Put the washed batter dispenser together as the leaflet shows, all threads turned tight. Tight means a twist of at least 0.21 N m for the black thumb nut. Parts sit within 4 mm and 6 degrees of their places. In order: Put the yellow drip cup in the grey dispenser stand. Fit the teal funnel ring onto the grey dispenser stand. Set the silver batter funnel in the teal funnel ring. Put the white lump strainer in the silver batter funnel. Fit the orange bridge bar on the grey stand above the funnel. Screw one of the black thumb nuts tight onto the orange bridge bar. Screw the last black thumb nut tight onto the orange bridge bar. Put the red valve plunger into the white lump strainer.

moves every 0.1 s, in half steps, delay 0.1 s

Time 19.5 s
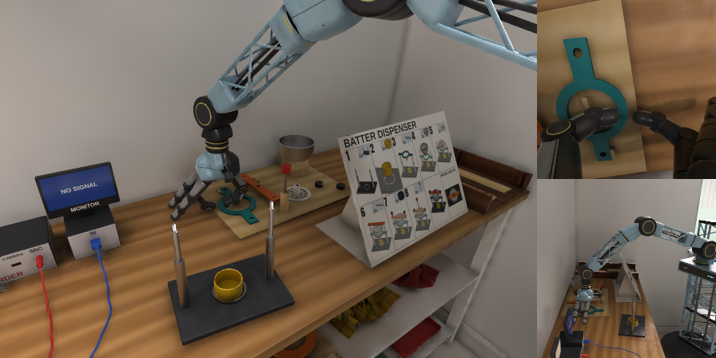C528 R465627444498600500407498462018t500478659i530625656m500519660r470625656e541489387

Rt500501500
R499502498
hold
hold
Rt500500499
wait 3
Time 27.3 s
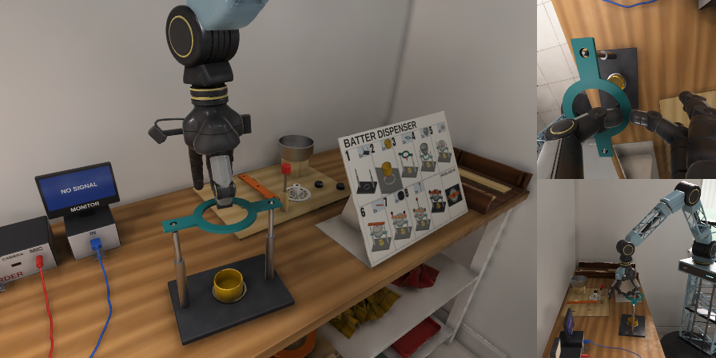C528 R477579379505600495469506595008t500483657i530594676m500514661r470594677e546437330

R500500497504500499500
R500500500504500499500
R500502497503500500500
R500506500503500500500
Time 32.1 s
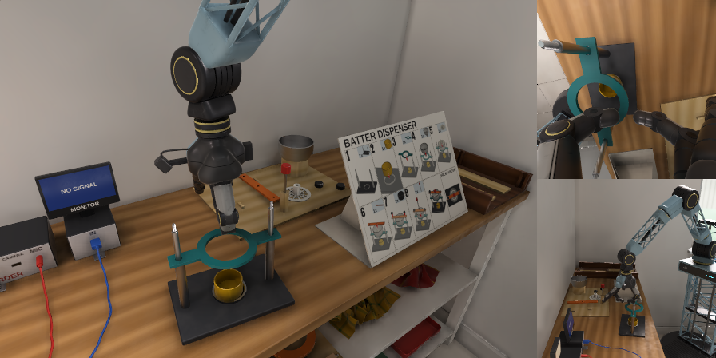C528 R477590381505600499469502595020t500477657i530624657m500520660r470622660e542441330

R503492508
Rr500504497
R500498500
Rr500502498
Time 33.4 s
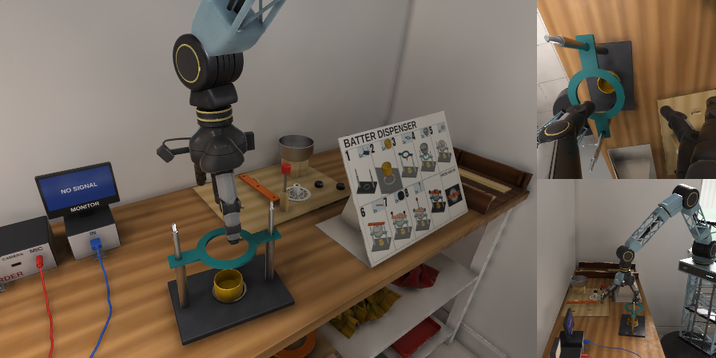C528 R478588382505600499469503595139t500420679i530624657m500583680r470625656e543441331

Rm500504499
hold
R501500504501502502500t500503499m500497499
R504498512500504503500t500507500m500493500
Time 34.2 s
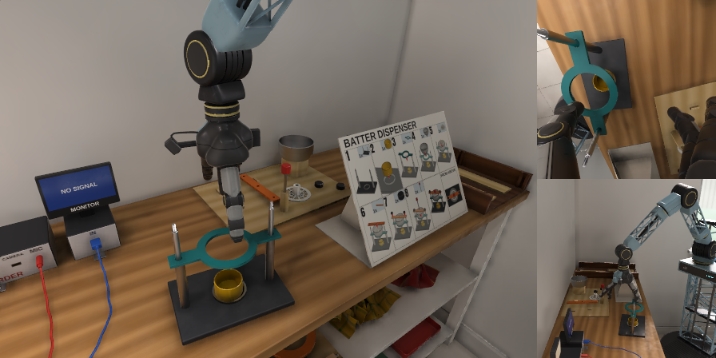C528 R481586389501600498478502597144t500415676i530624657m500582679r470625657e546439336

R537484589498532517500t500503499r500501499
R538484594498534517500t500500499i500502498m500501499r500502498
R539486595500536517500t500507502i500496503m500490502r500497503
R539490595503536518500t500500499i500501500m500501500r500501500
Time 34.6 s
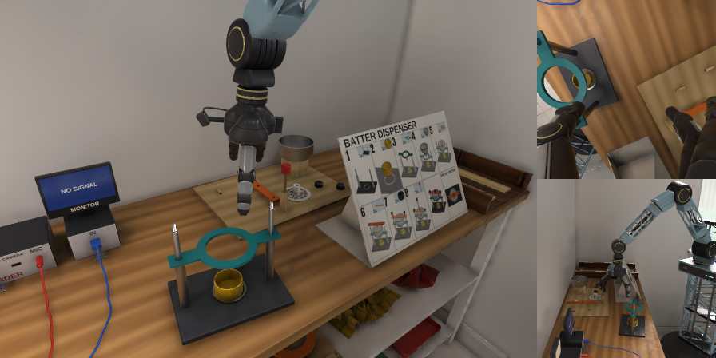C528 R488583408488599498501503600138t500417676i530624657m500578679r470624657e554436347

R541492594503536518500t500505501i500499501m500494501r500498501
R541492594505536516500t500498499i500503498m500506498r500502498
R538494594506536515500r500502498e526498535
R538496594508536517500e525500536
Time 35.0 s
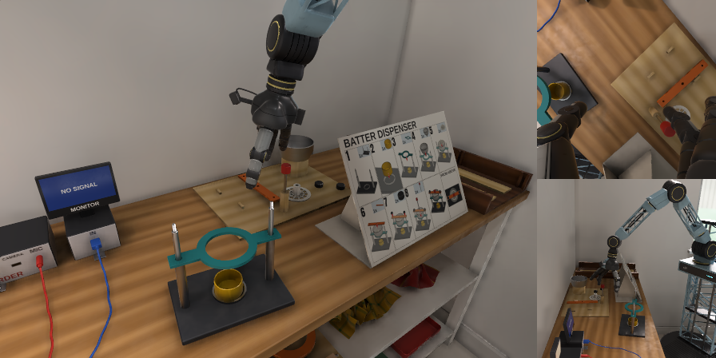C528 R497582429477597505528502596133t500420677i530624657m500576679r470621661e561435356

R538498594508536517500
R539498595509536516500
R538500594511536514500
R537502592512536513500
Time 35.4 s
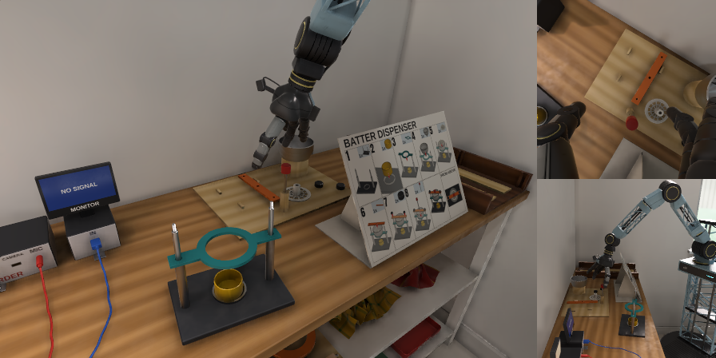C528 R505581450469593518552501585137t500419676i530625657m500579678r470623659e566436365

R537504592512538513500r500503497
R537506592512538513500
R537508592514536512500
R537510592516536511500
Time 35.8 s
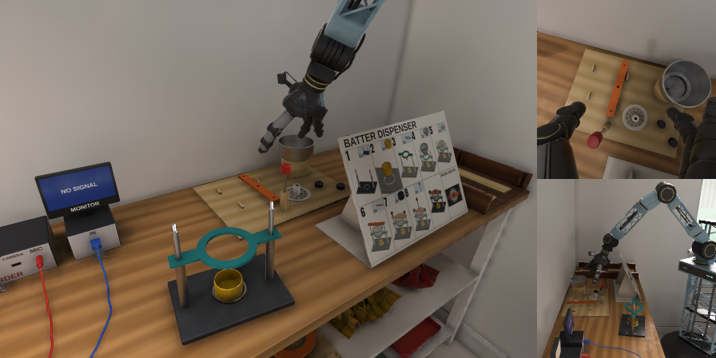C528 R513582470467588534573501568138t500418676i530625657m500580678r470622659e570439373

R536512591517536510500
R532514589517534510500
R529512581515530506500
R525512566512526506500
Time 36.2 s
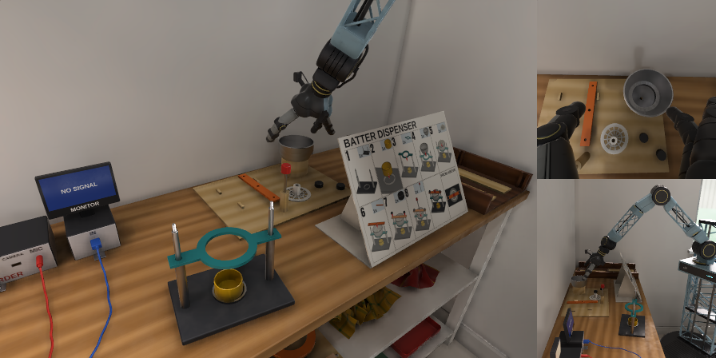C528 R521585490472581551588500547138t500418676i530625657m500580678r470622659e574445383

R514508545511520504500
R510506530507512502500
R502502516504506502500
R499500506
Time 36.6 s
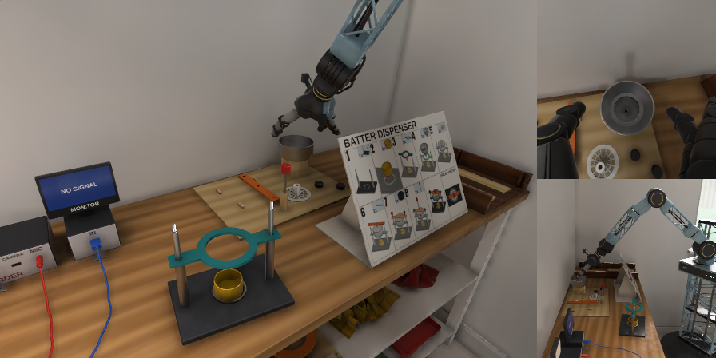C528 R524586499477578559593500536138t500418676i530625657m500580678r470622659e576447387

hold
hold
hold
hold
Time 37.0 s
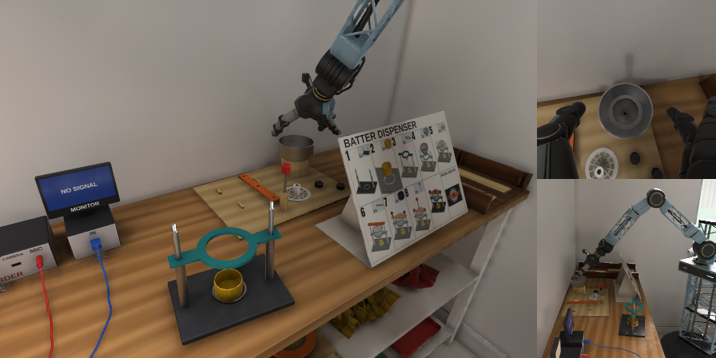C528 R524586500477577560594500535138t500418676i530625657m500580678r470622659e577448389

R500506503
R498514504
R498528507
R499538508499500498500
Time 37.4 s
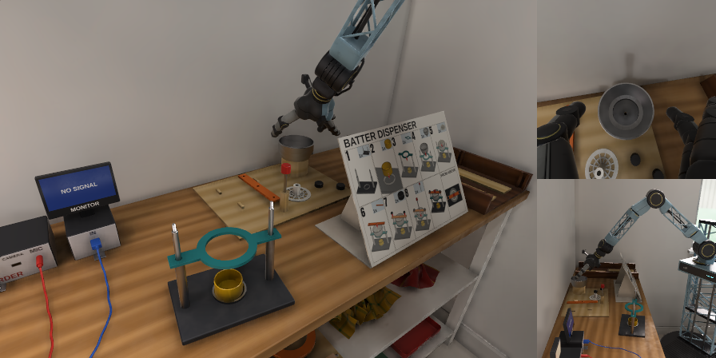C528 R524588500477577560594500535138t500418676i530625657m500580678r470622659e578450391

R497540510
R494534509
R499530508
R499526506
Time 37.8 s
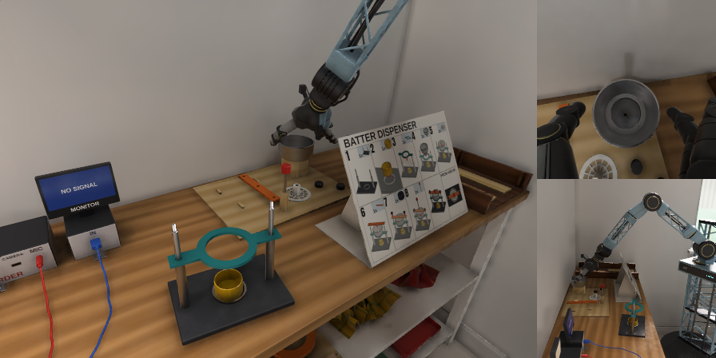C528 R523596502478578559594500535138t500418676i530625657m500580678r470622659e577454395

R498520504
R498514504
hold
hold
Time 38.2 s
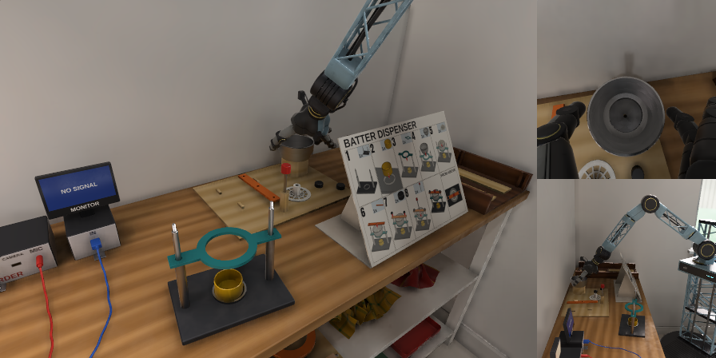C528 R523600503478577559594500535138t500418676i530625657m500580678r470622659e579458399

hold
R499500498
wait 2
Rt500504500m500497500r500502498
Rt500505500m500495500
hold
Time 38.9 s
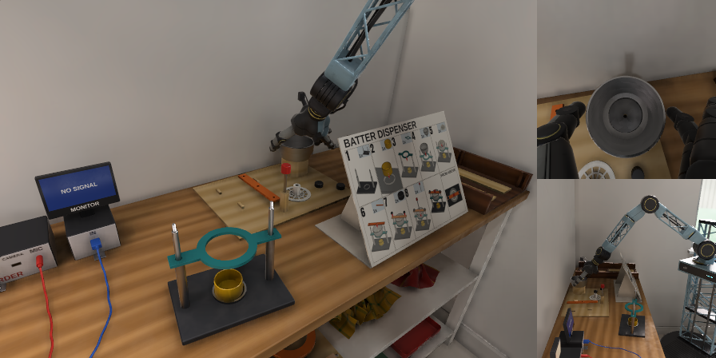C528 R523601503478577559594500535134t500420676i530625657m500578678r470622660e579458399

Rt500503500m500495500r500503497
Rm500495500
Rt500502500m500495500
Rt500503500m500495500
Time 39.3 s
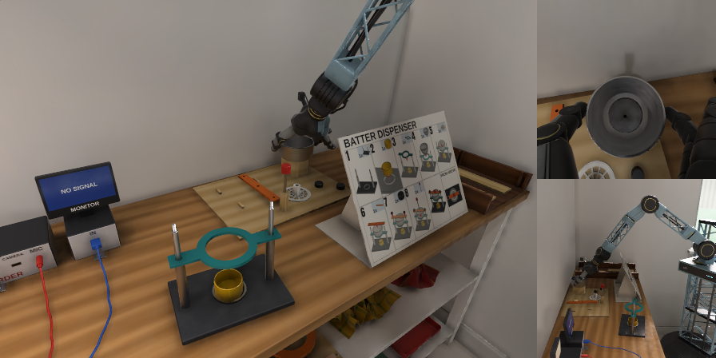C528 R523601503478577559594500535123t500424676i530625657m500571678r470621661e579458399

Rt500503500m500495500
Rt500503500m500495500
Rt500503500m500495500
Rt500503499m500501500
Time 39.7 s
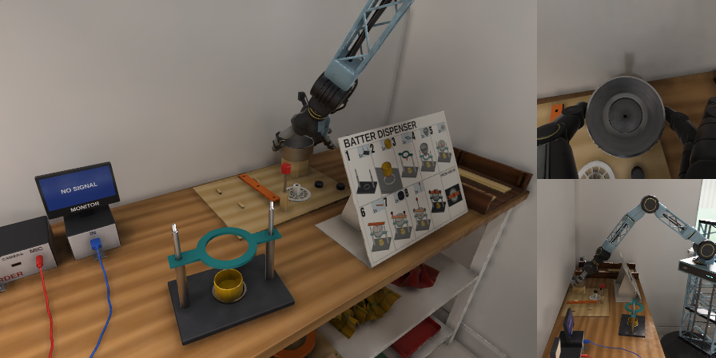C528 R523601503478577559594500535115t500428676i530625657m500567678r470621661e579458399

Rt500499500m500498501
Rt500506501i500498502m500487501r500502498
Rt500513501i500494505m500475500r500499501
Rt500519501i500491508m500469498r500495504
Rt500519501i500492507m500471499r500493505
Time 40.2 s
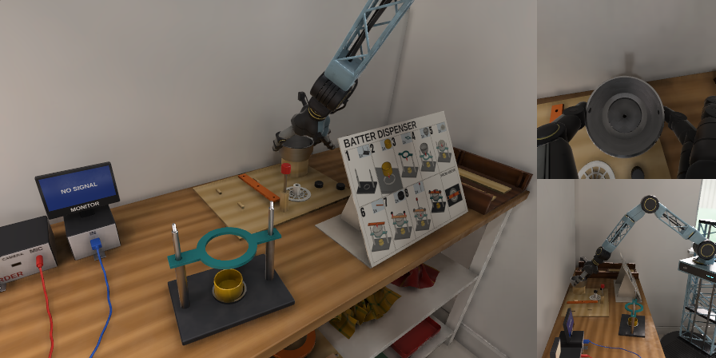C528 R523601503478577559594500535112t500429676i530621660m500564678r470619662e579458399

R500494500t500521501i500492506m500470498r500492506
R500486500i500492506r500492505
R502468499i500494504m500469498r500492505
R502450499
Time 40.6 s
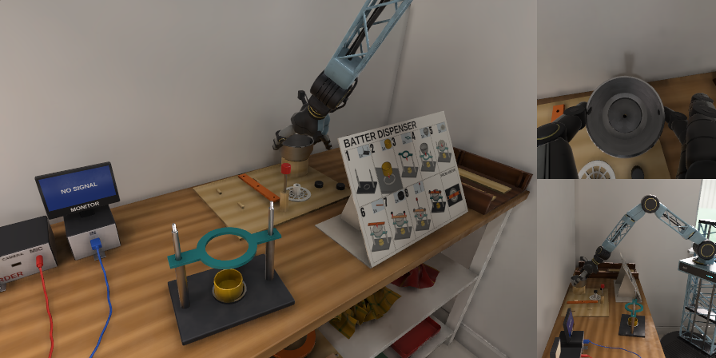C528 R523598503478578559594500535111t500429676i530608670m500564678r470607670e578456397

R500432497500498500500t500520501r500493504
R500426493500496500500
R494428475500492500500
R483442445502484499500r500496502
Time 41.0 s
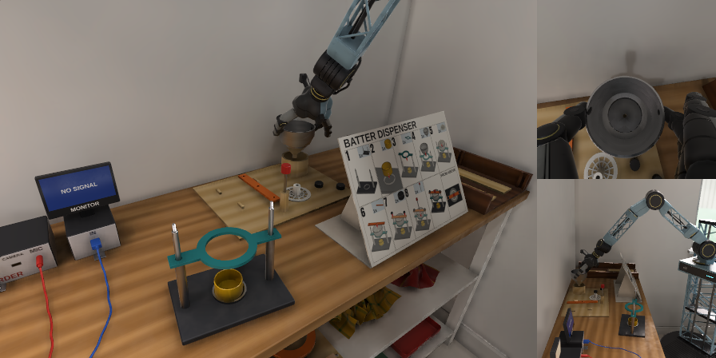C528 R522583501475577558592500539111t500429676i530604673m500564678r470601674e573447386

R473454420502476499500
R469460409500474500500
R464466402500472500500i500504497r500498501
R461470399501472502500
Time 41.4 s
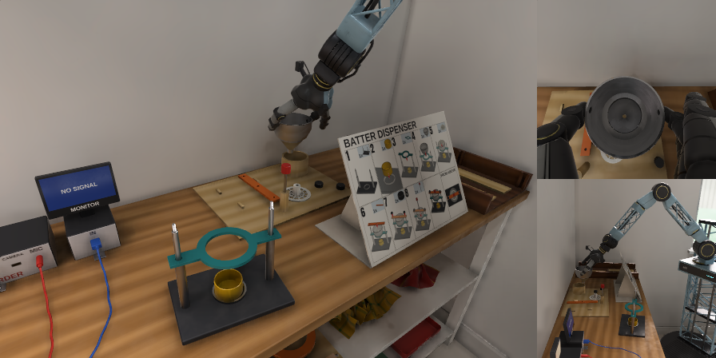C528 R516575482466577554584499555111t500429676i530604673m500564678r470598675e589436383

R467474400501472502500
R468476401498472501500
R463478398498472501500
R466480398498472501500
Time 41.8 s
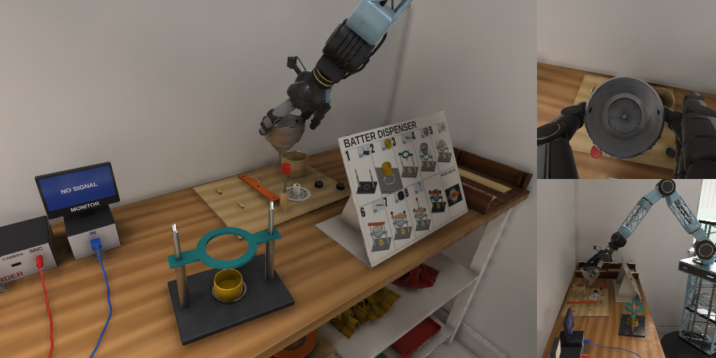C528 R508570461456576547571499570111t500429676i530602674m500564678r470598676e601430381

R469484398498470501500
R469486398500470500500
R467486397499470498500
R469486398497470500500
